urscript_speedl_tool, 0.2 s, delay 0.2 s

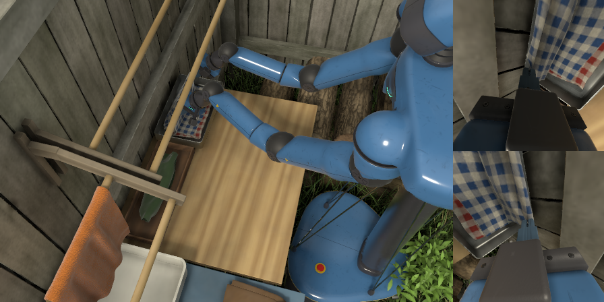R -196 1296 1182, -67 71 20, -69 -70 20, 2. L -250 1293 993, -67 72 20, 69 70 -20, 2. Base. Camera 1423, -4 85 53, 100 5 0

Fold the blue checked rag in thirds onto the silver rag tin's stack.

speedl(in_tool([0.002, -0.044, -0.008, 0.15, -0.02, -0.02]), a=5) # right
rq_move(255) # right
speedl(in_tool([-0.002, 0.047, -0.010, -0.13, -0.01, 0.01]), a=5) # left
rq_move(255) # left
set_base([0.000, 0.000, 0.00])
